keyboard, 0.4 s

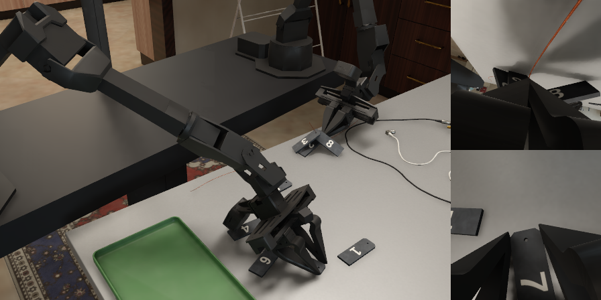R 143 524 481, 56 73 -39, -57 0 -82, 24. L 224 509 850, -62 52 -59, 69 1 -72, 0. Camera 535, 0 54 84, 100 0 0

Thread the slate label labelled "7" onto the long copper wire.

R> a2 r2 x10
